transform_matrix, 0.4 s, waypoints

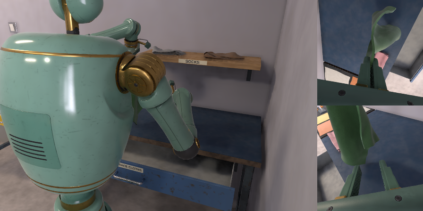R 529 -92 940, 45 77 -46, 86 -50 0, 37. L 566 76 1115, 23 14 -96, -97 -3 -24, 3. Base. Camera -543 -535 1390, 86 35 -36, 38 -92 2
right matrix: 0.231 0.865 0.446 0.529 0.395 -0.502 0.770 -0.092 0.889 -0.002 -0.457 0.940; gripper: 0.037
left matrix: 0.064 -0.971 0.232 0.566 -0.989 -0.030 0.145 0.076 -0.133 -0.238 -0.962 1.115; gripper: 0.003
base: 0.000 0.000 0.000

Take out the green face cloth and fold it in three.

right matrix: 0.320 0.623 0.714 0.545 0.256 -0.782 0.568 -0.039 0.912 0.001 -0.409 0.933
left matrix: 0.063 -0.971 0.232 0.566 -0.989 -0.030 0.145 0.076 -0.134 -0.239 -0.962 1.115; gripper: 0.004
